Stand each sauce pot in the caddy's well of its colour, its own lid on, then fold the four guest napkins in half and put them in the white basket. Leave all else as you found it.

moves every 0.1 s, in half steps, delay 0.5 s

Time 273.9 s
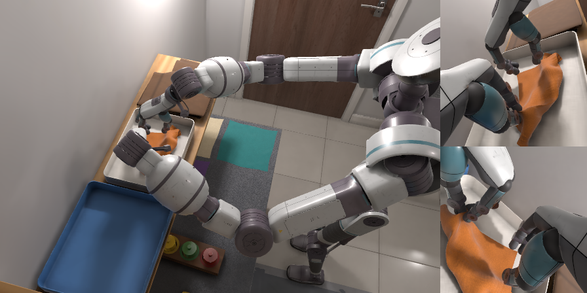C554 R452778470499600500400499499040t521528653i530588655m506588655e561764541 L444777438500600502529502404000t521453653i530437654m506440654e537772369

R500520500
R500516502
R500514500
R500510500
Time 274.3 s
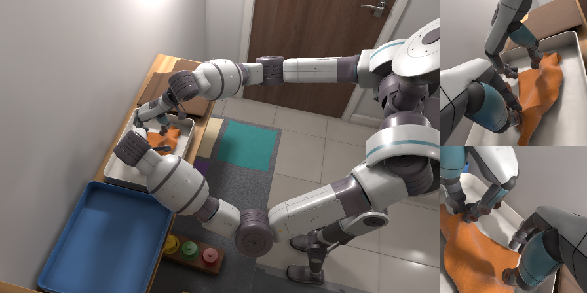C554 R450781469499600500400499499040t521528653i530588655m506588655e561765539 L444777438500600502529502404000t521453653i530437654m506440654e537772369

hold
hold
hold
Rt500499500
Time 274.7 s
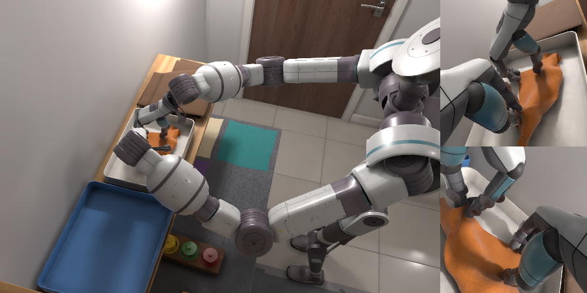C554 R449785469499600500400499499040t521528653i530588655m506588655e561766539 L444776438500600502529502404000t521453653i530437654m506440654e537772369

hold
Ri500499500m500499500
Rt500503500i500496500m500496500
Rt500504500i500495500m500495500
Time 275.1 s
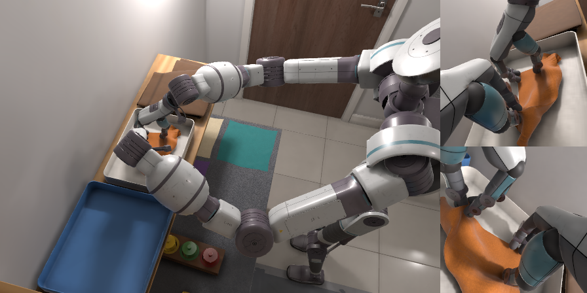C554 R450785469499600500400499499040t521528653i530588655m506588655e562766539 L444777438500600502529502404000t521453653i530437654m506440654e537772369

Ri500494500m500495500
Rt500504500i500494500m500495500
Rt500504500i500494500m500495500
Rt500504500i500494500m500495500
Rt500505500i500494500m500495500
Rt500505500i500494500m500495500
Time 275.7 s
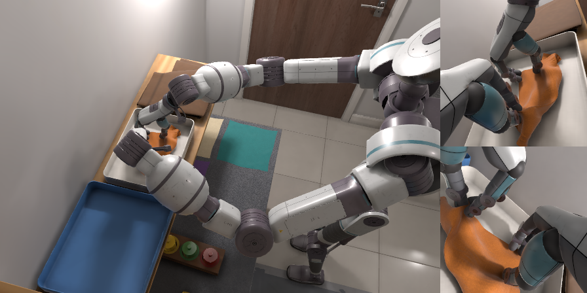C554 R450785469499600500400499499034t521529653i530584655m506584655e561766539 L444777438500600502529502404000t521453653i530437654m506440654e537772369

Rt500506500i500494500m500495500
Rt500506500i500494500m500495500
Rt500506500i500494500m500495500
Rt500507500i500493500m500494500
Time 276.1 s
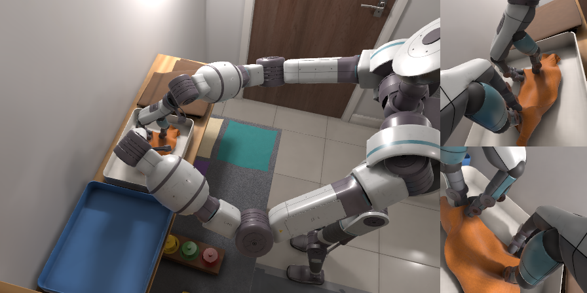C554 R450785469499600500400499498025t521532653i530577655m506578655e561766539 L444776438500600502529502404000t521453653i530437654m506440654e537772369

Rt500507500i500493500m500494500
Rt500508500i500493499m500494500
Rt500508499m500494499
Rt500509499m500495499
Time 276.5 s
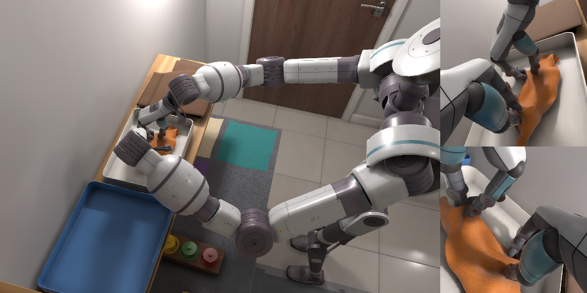C554 R450785469499600500400499498014t521536654i530570655m506572655e561766539 L444776438500600502529502404000t521453653i530437654m506440654e537772369

Rt500509499
Rt500505499m500499500
Rt501517494i499489496m501496498
Rt503528489i498482492m501492496
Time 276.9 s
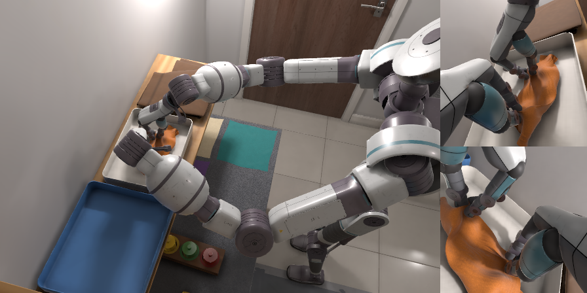C554 R450785469499600500400499498001t521542654i530562655m506565655e561766539 L444776438500600502529502404000t521453653i530437654m506440654e537772369

Rt504535486i498477490m501489495
hold
Rm501491495
Rt506533486
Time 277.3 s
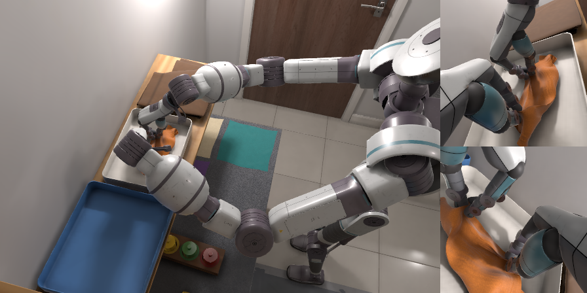C554 R450785469499600500400499499000t521545655i530563655m506561654e561766539 L444776438500600502529502404000t521453653i530437654m506440654e537772369

hold
hold
hold
hold
